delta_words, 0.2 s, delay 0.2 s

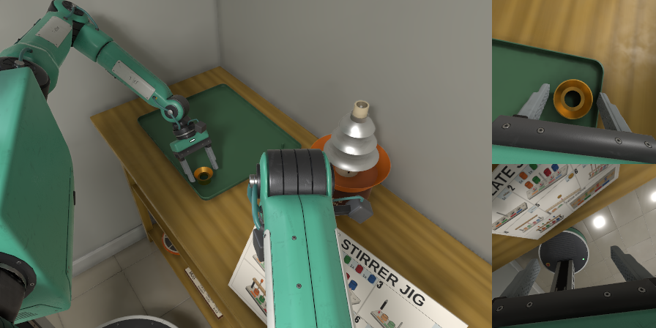R 47 525 290, 0 100 0, 29 0 -96, 110. L -148 835 807, 34 84 -42, -79 2 -61, 74. Camera 878, -1 71 71, 100 2 0

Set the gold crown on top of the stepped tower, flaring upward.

R right 0 tipaway 0 L left 1 down 4 tipaway 0
